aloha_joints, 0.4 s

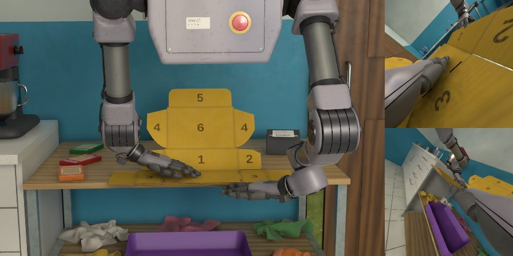R joints -40 3 112 71 -46 -88, 215 -114 767, 28 33 -90, 59 68 43, 28, tips 55 104 74, 30 140 101, 5 153 102, -20 143 100, -44 122 86. L joints 13 1 75 53 -89 -99, 443 114 780, 7 -27 -96, 10 96 -26, 31, tips 55 -104 74, 31 -145 94, 5 -155 99, -20 -144 98, -44 -122 85. Torso joints 537. Base. Camera -1346 89 1309, 98 -3 -18, -3 -100 -1
[0.232, 0.011, 1.304, 0.924, -1.555, -1.721, 0.33, 0.055, -0.104, 0.074, 0.031, -0.145, 0.094, 0.005, -0.155, 0.099, -0.020, -0.144, 0.098, -0.044, -0.122, 0.085, -0.695, 0.048, 1.958, 1.234, -0.796, -1.533, 0.29, 0.055, 0.104, 0.074, 0.030, 0.140, 0.101, 0.005, 0.153, 0.102, -0.020, 0.143, 0.100, -0.044, 0.122, 0.086, 0.537, 0.000, 0.000, 0.000]

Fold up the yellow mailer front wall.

[0.225, -0.004, 1.306, 0.859, -1.549, -1.717, 0.17, 0.055, -0.104, 0.075, 0.030, -0.135, 0.105, 0.005, -0.141, 0.114, -0.020, -0.143, 0.100, -0.044, -0.122, 0.085, -0.670, -0.018, 2.171, 0.922, -0.978, -1.241, 0.29, 0.055, 0.104, 0.075, 0.030, 0.143, 0.097, 0.005, 0.153, 0.102, -0.020, 0.145, 0.097, -0.044, 0.121, 0.087, 0.537, 0.000, 0.000, 0.000]
